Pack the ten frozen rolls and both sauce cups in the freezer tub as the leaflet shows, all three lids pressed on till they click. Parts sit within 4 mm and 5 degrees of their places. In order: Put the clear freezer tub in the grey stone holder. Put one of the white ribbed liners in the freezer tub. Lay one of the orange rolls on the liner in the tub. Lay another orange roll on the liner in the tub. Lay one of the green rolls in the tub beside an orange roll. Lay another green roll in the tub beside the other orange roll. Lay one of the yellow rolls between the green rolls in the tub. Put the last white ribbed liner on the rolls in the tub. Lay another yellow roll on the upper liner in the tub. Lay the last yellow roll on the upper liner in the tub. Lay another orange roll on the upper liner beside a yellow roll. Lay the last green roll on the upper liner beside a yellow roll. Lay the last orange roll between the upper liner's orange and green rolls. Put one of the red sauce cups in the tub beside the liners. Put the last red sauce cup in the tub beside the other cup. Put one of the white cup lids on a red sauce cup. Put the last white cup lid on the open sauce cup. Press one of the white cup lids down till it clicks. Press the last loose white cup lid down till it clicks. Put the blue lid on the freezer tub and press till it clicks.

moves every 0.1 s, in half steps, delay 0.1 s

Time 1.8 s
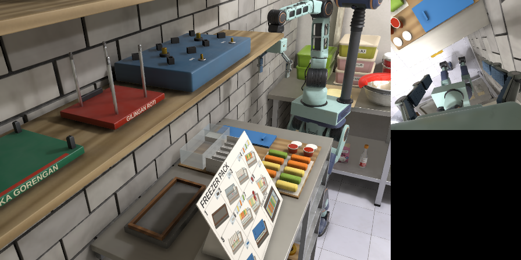C527 R594639668500600499425501566138e662572722

hold
B500501499
B499503497
B498505494
B497508491
B497511488
B496513486
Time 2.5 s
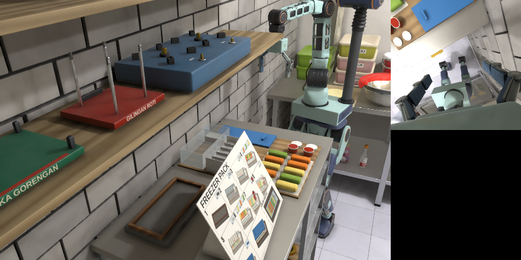C527 R595639669500600499426501568138e665572721

B495516483
B494518480
B493520477
B492523475
B492525473
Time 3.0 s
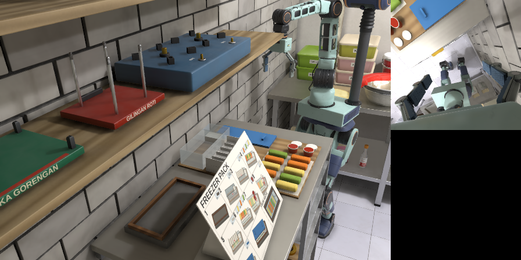C527 R600639670500600499431501573138e673572718

B492528470
B491529468
B490531466
B490533464
B490535462
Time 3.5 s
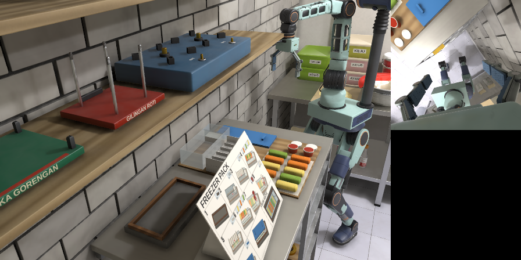C527 R610639671500600499440501580138e688572710

B490535461
B489536461
B488538459
B488539457
B488540457
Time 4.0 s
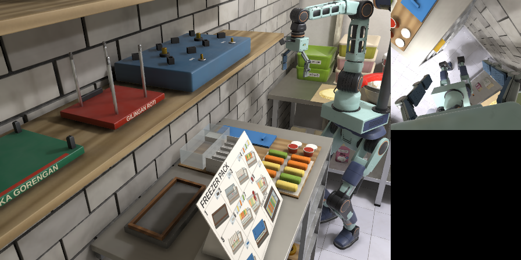C527 R622639671500600499453501588138e705572698

B488540456
B488540456
B488540456
B488540456
B488541456
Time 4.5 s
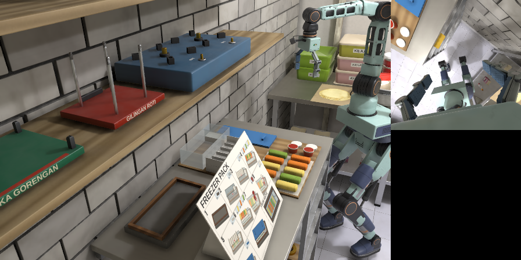C527 R636639669500600499468501595138e722572682

B488541456
B489539458
B489538459
B489537459
B489536460
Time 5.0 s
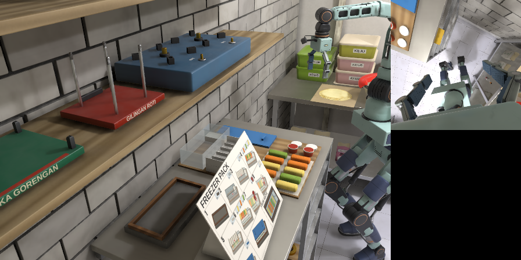C527 R648639664500600499484501599138e736572662

B489534462
B490533464
B490532465
B491531466
B491529468
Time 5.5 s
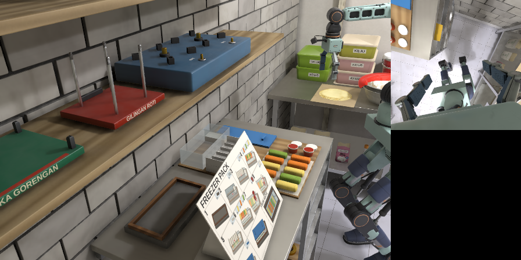C527 R659639658500600499498501600138e745572645

B492527471
B492524474
B493522475
B494520478
B494518481
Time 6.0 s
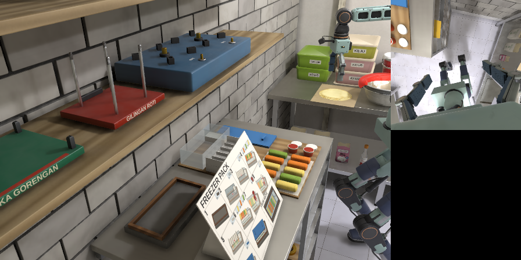C527 R666639653500600499509501600138e750572630

B495515484
B496512486
B497509489
B497507492
B498505495
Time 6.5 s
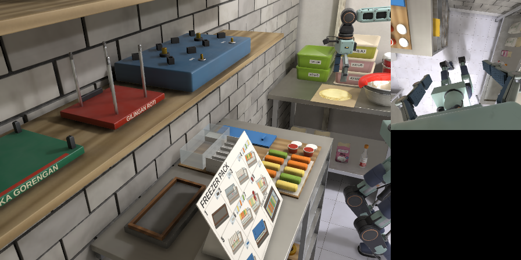C527 R670639650500600499515501599138e752572622

hold
B500501499
B501503499
B501506499
B502508498
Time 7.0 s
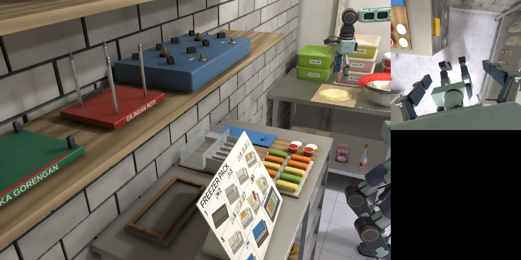C527 R670639650500600499516501599138e753572620

B502510497
B502512495
B503515495
B503517494
B504519494
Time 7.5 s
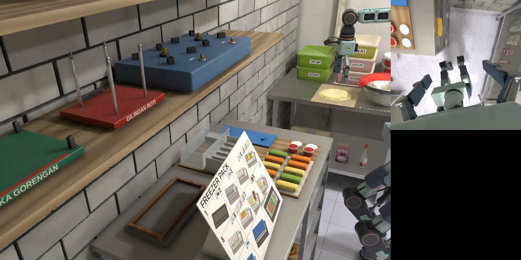C527 R669639645499600499517501599138e751572615

B504521493
B505523493
B505524492
B505526491
B506528490
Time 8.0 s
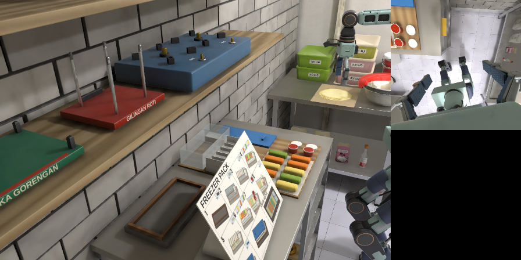C527 R665639636499600499520501598138e746572603

B506530490
B506532490
B507533489
B507534488
B507535488
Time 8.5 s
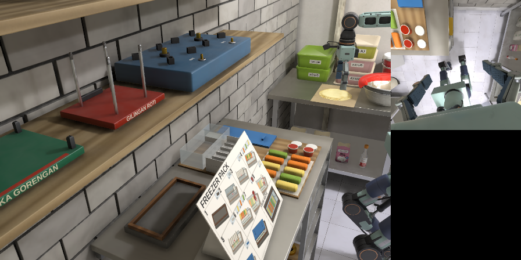C527 R660639623499600499524501597138e740572588

B507536488
B508537488
B508539487
B508539487
B508539487
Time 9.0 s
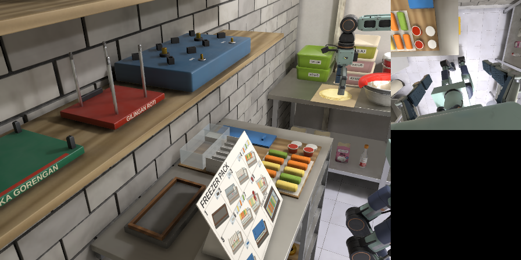C527 R653639608499600499528501596138e731572569

B508539487
B508540487
B508540487
B509541486
B509541486
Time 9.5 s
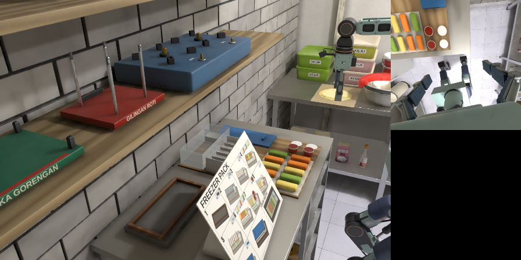C527 R645639593499600499533501594138e721572550

B508539487
B508539487
B508539487
B508538487
B508538487
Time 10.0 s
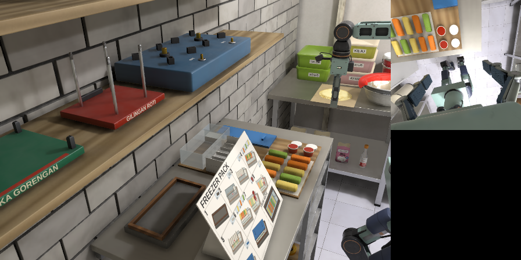C527 R636639577499600499538501593138e710572531

B507537488
B507536489
B507534489
B507533489
B506532489
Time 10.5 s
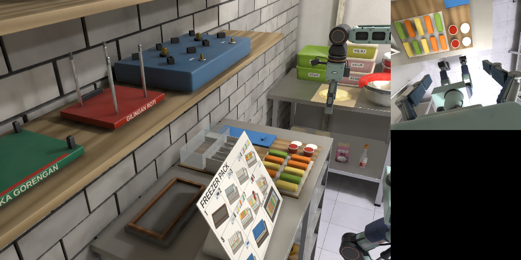C527 R627639564499600499542501591138e699572513

B506530490
B506528490
B506527491
B505526491
B504523492
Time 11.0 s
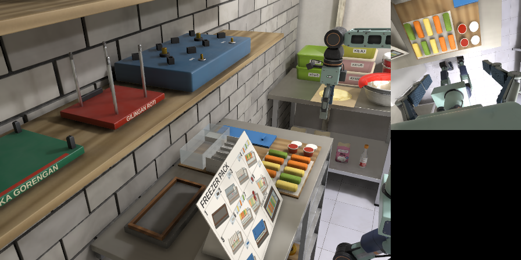C527 R620639553499600499545501589138e689572500

B504521493
B504519494
B504518494
B503515495
B503513496
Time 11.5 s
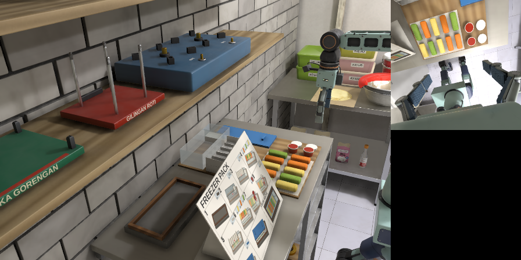C527 R614639545499600499548501588138e682572491

B502511497
B501509497
B501506498
B501503499
hold
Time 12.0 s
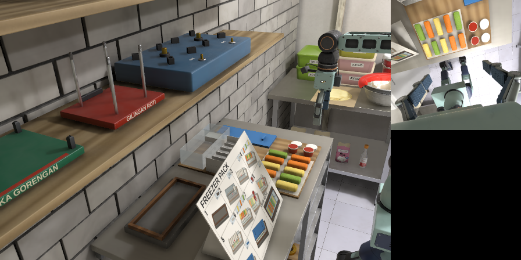C527 R611639542499600500549501587138e679572486

hold
hold
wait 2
R500490500e500490500
R500474500e500474500
R500460500e500462500
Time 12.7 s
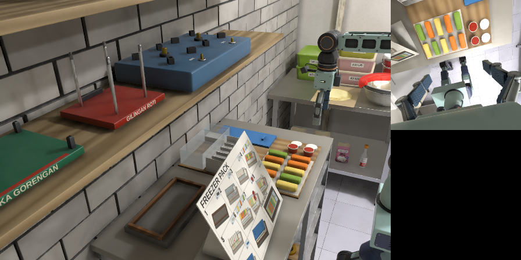C527 R611638542499600499549501587138e679571486

R500458500e500458500
R500464500e500460500
R500478500e500474500
hold
hold
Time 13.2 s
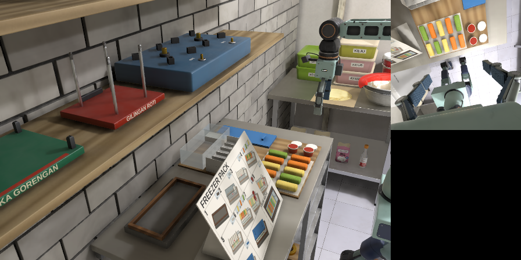C527 R611629542499600499549501587138e678561486

hold
hold
R487504513500500500460
R470512528497500499460
R449522546497500499460
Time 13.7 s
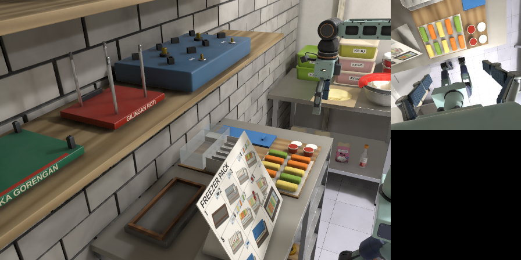C527 R609629544499600499549501587135e677561487

R435530558498500501460
R429536563499500503460
R425540566501500506472
R424544564505500511500
R425548561508500514500
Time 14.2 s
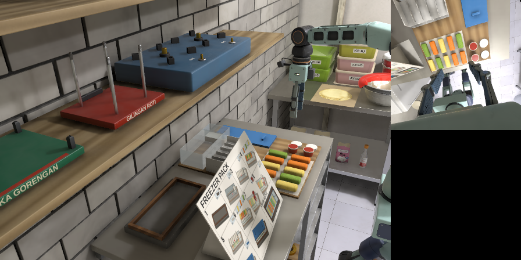C527 R591639560497600497549504587076e649563492

R425552561511500517500
R424556559513500520500
R426554556513500520500
R425552557514500519500
R421554559514500519500
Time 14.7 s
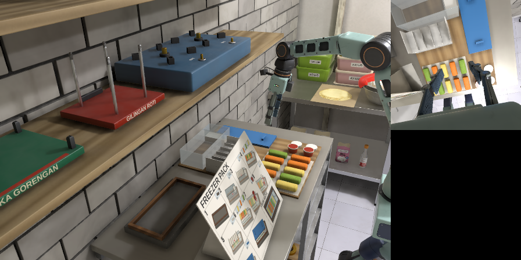C527 R571653576482598506548503588076e633569500

R421552559513500520500e452528525
R421548559513502520500
R420542560512502519500
R417534559512502516500
R413526561511500514500
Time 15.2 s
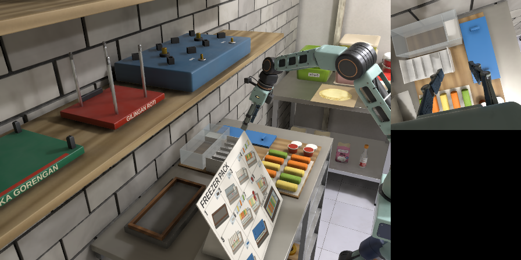C527 R549666592468593516549502587076e619578509

R411516561508500514500
R410510564508502514500
R412506560507502512500
R421504552508500509500
R442504539507500507500
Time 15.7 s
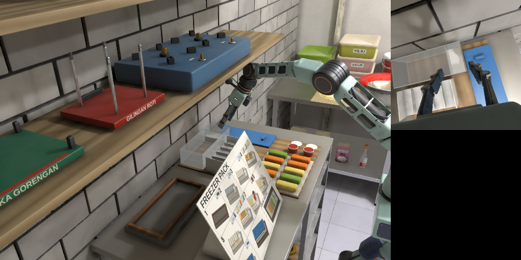C527 R526670609460589522549500587076e607594522

R461506524
R479502511
R493500504500500504500
R498498501
hold
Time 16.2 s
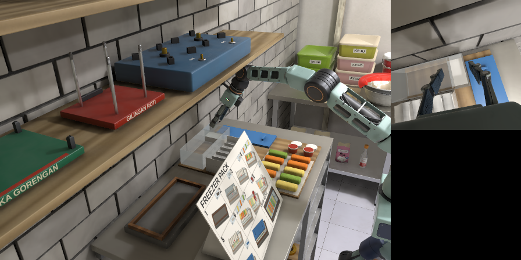C527 R519671613457587524549500587076e603604528

hold
hold
hold
R497518502
R495536503
R495552503
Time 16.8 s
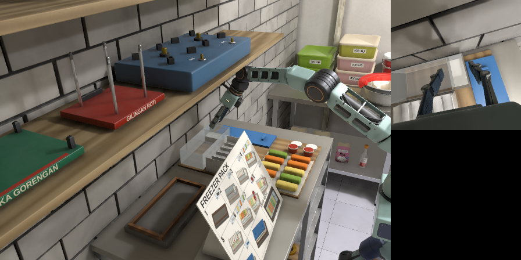C527 R518674613456587524549500587076e603604528

R498556501502500499500e487518499
R500546500e488514496
R499530498
R502516499
hold
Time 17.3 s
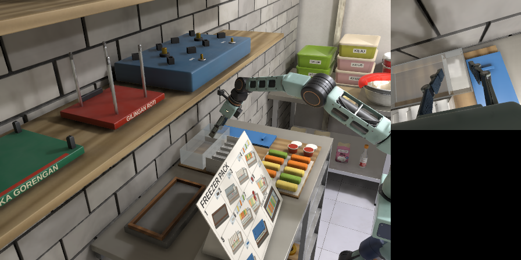C527 R518685614457587525549500587076e601608528

R500502500
hold
R500500500500500500460
R500500500500500500460
R500500500500500500460
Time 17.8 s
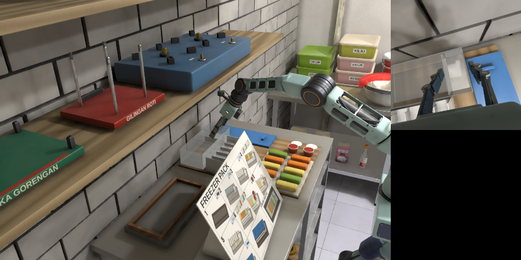C527 R518686614457587525549499587070e601608528

R500500500500500500460
R500500500500500500490
R500500500500500500490
R500500500500500500490
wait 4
R500478500
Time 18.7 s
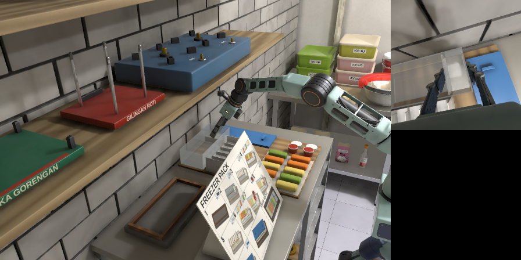C527 R518686614457587525549499587057e601608528

R498456497
R488440484498500501500
R475442468
R457452442498500501500
R446466421499500503500
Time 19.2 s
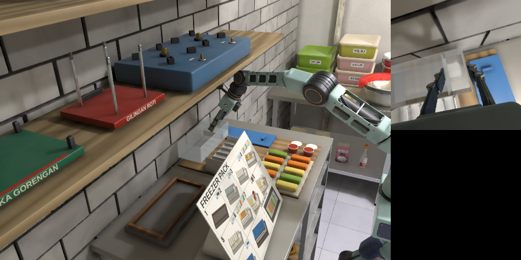C527 R515675610456587524549500587057e601605526

R443476408
R448478405498498501500
R448484403
R448488403498498501500e482494441
R446492402501498502500
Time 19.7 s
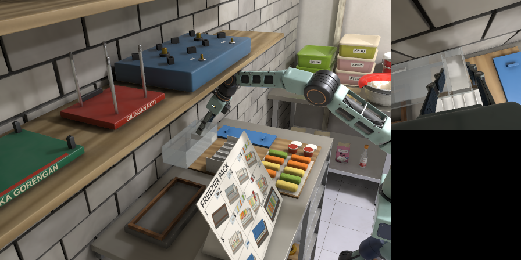C527 R501668586455586523549502587057e597600512

R445496405
R446498402501500502500
R448502403501500502500
R453502399
R459504396501500502500
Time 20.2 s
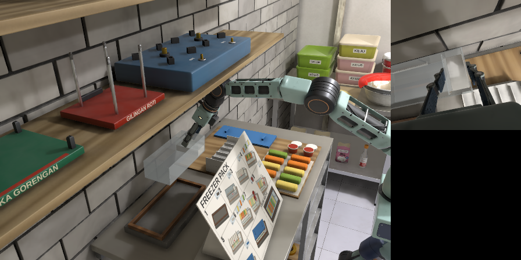C527 R486667559454586524548501588057e592601496

R464504393
R467506395
R469506394
R471508390
R473506392499500498500e489526445
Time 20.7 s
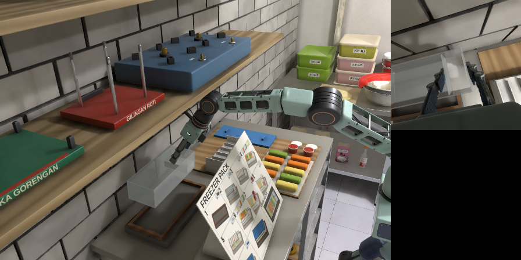C527 R476669531454585525548501587057e590603481

R474506394e485534450
R474510398499500498500e486534462
R474508405499500498500
R481508432
R487512456
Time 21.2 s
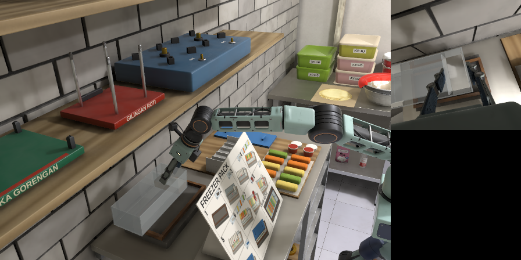C527 R469671503456586525549500587057e586612469

R494508480
R497502492
hold
hold
hold
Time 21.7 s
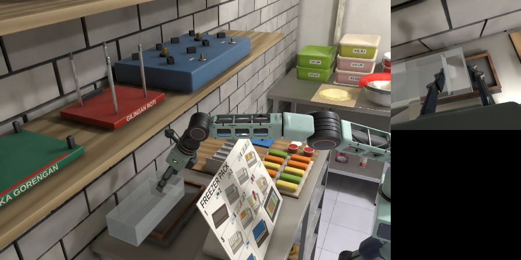C527 R468672497456586524549500587057e585615467

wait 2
R510500512499500498500
R524500527498500497500
R538500545495500496500
R547500556495500496500
R552502560495502496500
